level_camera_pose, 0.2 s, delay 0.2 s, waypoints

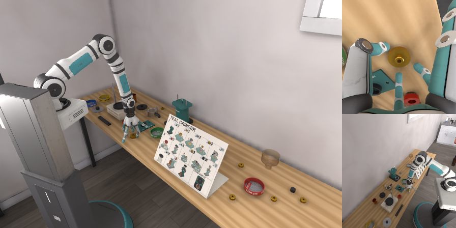R -305 958 1370, 0 100 0, -72 0 69, 71, tips 0 -43 147, 111 -36 131, 26 35 147, -26 35 147, -111 -36 131. Base. Camera 983, -2 51 86, 100 4 0
R424739592500600500428500569071t500500500i500500500m500500500r500500500l500500500 B500500500

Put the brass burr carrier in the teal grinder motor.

R424742592499600500428500569071t500499500i502499498m501501500r499501500l498499498
